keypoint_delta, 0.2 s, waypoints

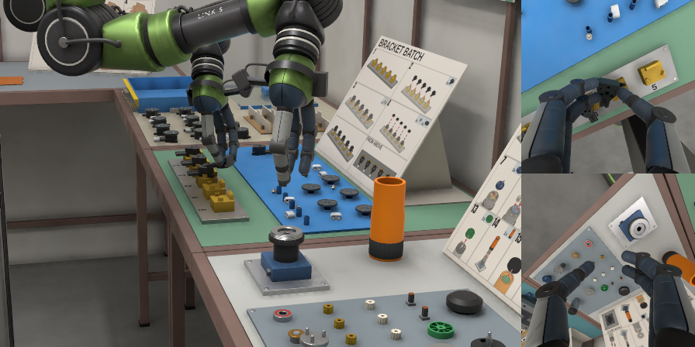R 45 318 1119, 0 100 0, 32 0 95, 38, tips 0 -28 145, 12 27 147, -12 27 147. L -64 426 1584, 22 97 -6, -30 1 -95, 23, tips 0 21 145, 12 -21 146, -12 -17 146. Base. Camera 1311, 0 28 96, 100 -2 0

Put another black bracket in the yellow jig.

R500500500499500496502500504t500500500i500500500m500500500 L503505482486503518452507493t500489497i500509497m500509497 B500500500
